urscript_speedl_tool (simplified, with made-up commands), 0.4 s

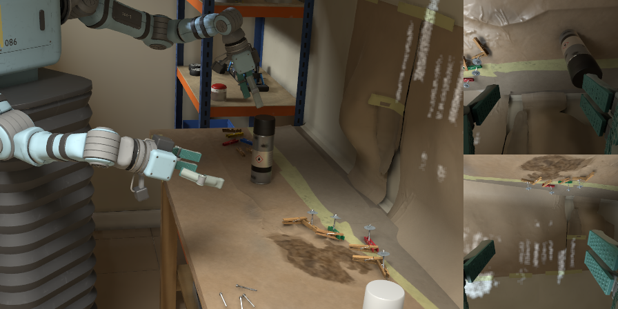R -24 501 1230, 84 34 41, -44 2 90, 110. L 90 492 1773, 37 93 7, -18 -1 98, 100. Camera 785, 2 35 94, 100 -5 0

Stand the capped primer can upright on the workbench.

right: speedl(in_tool([0.000, 0.000, 0.000, 0.00, 0.00, 0.00]), a=5)
right: rq_move(21)
left: speedl(in_tool([0.001, 0.001, 0.003, 0.00, 0.00, 0.00]), a=5)
left: rq_move(42)
